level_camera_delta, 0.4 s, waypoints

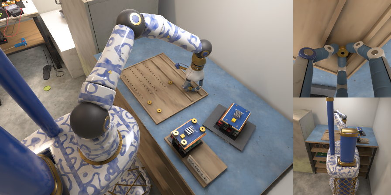R 240 723 626, -1 100 0, 84 1 54, 17, tips 0 -16 146, 15 8 146, -14 8 146. Base. Camera 1597, 1 79 61, 100 -2 0

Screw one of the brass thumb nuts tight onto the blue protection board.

R499476500500500500485t500504498i494497497m506497497 B500500500
